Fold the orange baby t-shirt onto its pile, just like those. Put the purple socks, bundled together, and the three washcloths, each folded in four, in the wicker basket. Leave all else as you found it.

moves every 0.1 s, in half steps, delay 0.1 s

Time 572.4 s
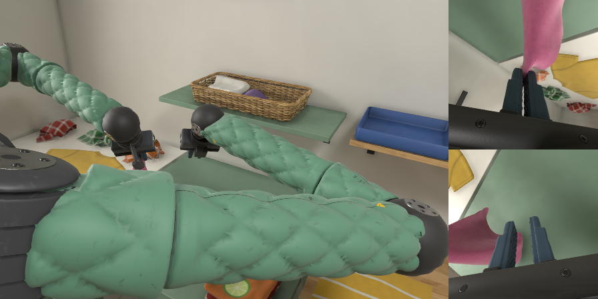C528 R481626476478578559597513519018e573589346 L442626469504578563401513490005e337564504

hold
hold
hold
hold
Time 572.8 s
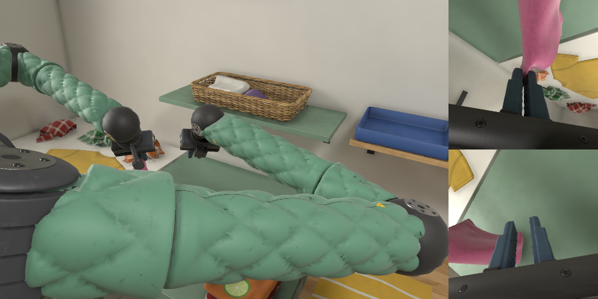C528 R481626476478578559597513519018e573589347 L442626469504578563401513490005e337564504

hold
hold
hold
hold
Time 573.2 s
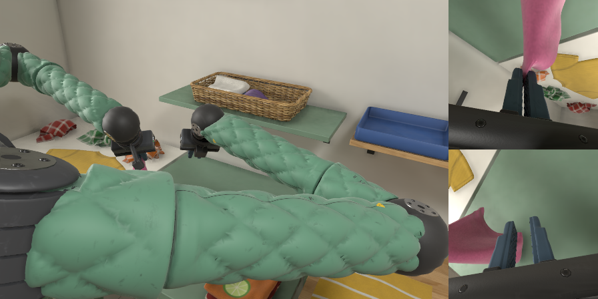C528 R481626476478578559597513519018e573589347 L442626469504578563401513490005e337564504

hold
hold
hold
hold
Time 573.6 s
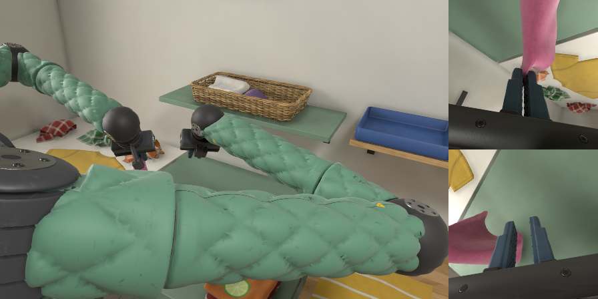C528 R481626476478578559597513519018e573589347 L442626469504578563401513490005e337564504

hold
hold
hold
hold
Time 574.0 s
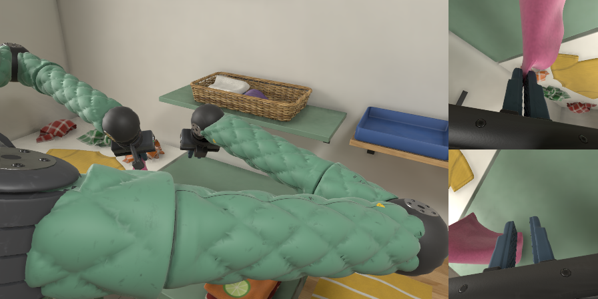C528 R481626476478578559597513519018e573589347 L442626469504578563401513490005e337564504

hold
hold
hold
hold
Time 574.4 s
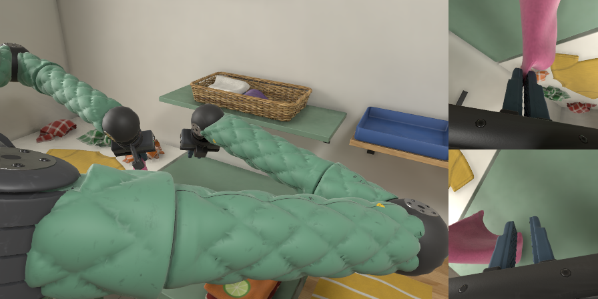C528 R481626476478578559597513519018e573589347 L442626469504578563401513490005e337564504

hold
hold
hold
hold
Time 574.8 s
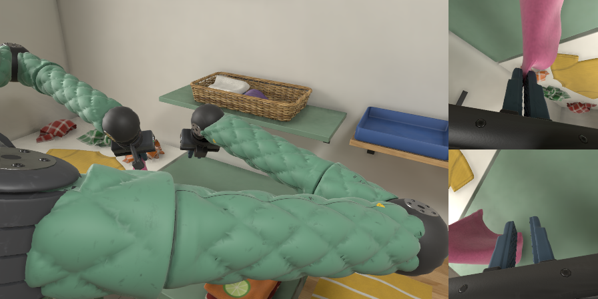C528 R481626476478578559597513519018e573589347 L442626469504578563401513490005e337564504

hold
hold
hold
hold
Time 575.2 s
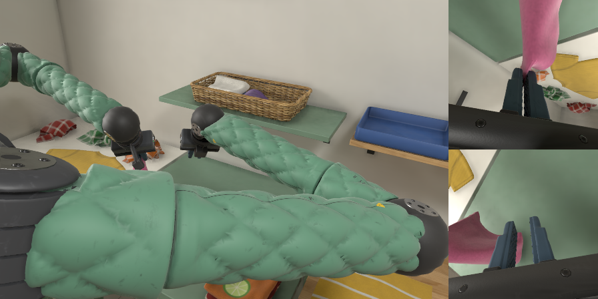C528 R481626476478578559597513519018e573589347 L442626469504578563401513490005e337564504

hold
hold
hold
hold
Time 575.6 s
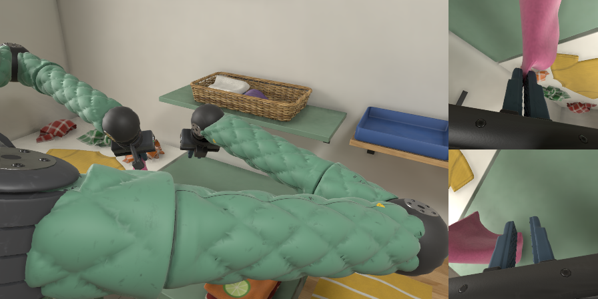C528 R481626476478578559597513519018e573589347 L442626469504578563401513490005e337564504

hold
hold
hold
hold
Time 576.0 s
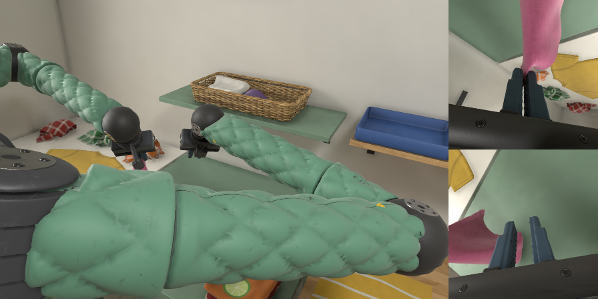C528 R481626476478578559597513519018e573589347 L442626469504578563401513490005e337564504

hold
hold
hold
hold
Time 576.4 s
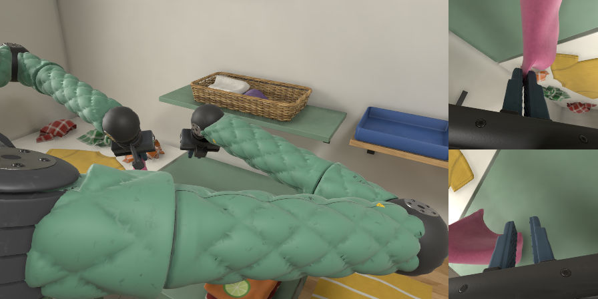C528 R481626476478578559597513519018e573589347 L442626469504578563401513490005e337564504

hold
hold
hold
hold
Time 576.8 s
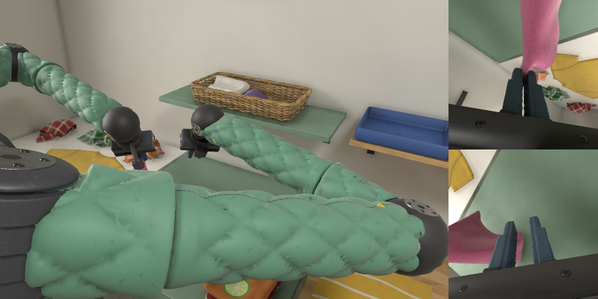C528 R481626476478578559597513519018e573589347 L442626469504578563401513490005e337564504

hold
hold
hold
hold
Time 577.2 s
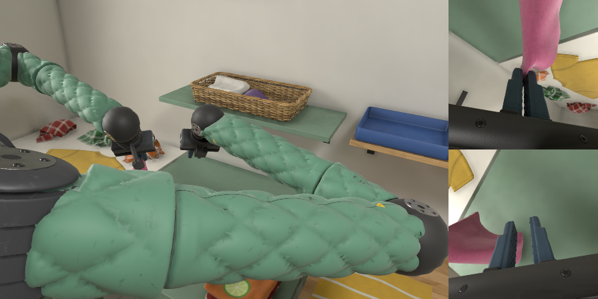C528 R481626476478578559597513519018e573589347 L442626469504578563401513490005e337564504

hold
hold
hold
hold
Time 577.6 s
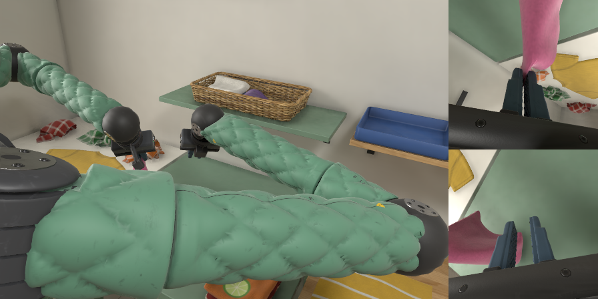C528 R481626476478578559597513519018e573589347 L442626469504578563401513490005e337564504

hold
hold
hold
hold
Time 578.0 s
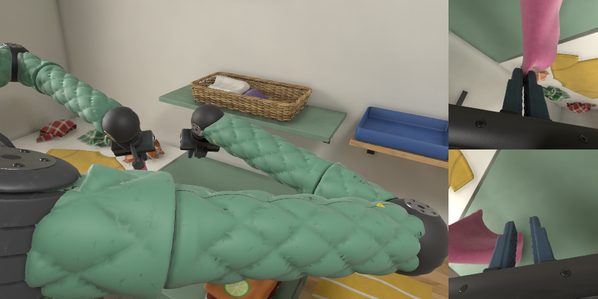C528 R481626476478578559597513519018e573589347 L442626469504578563401513490005e337564504

hold
hold
hold
hold
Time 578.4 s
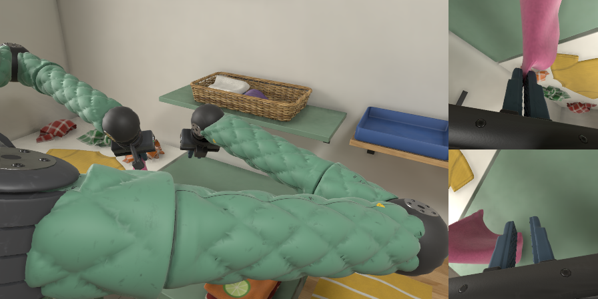C528 R481626476478578559597513519018e573589347 L442626469504578563401513490005e337564504

hold
hold
hold
hold
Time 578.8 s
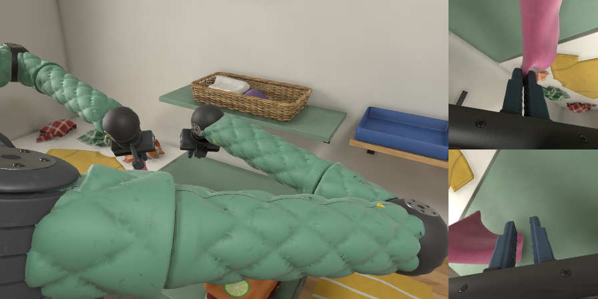C528 R481626476478578559597513519018e573589347 L442626469504578563401513490005e337564504

hold
hold
hold
R503498496502498499500 L497494499499504498500
R508498494502494499503 L497488499499508498500
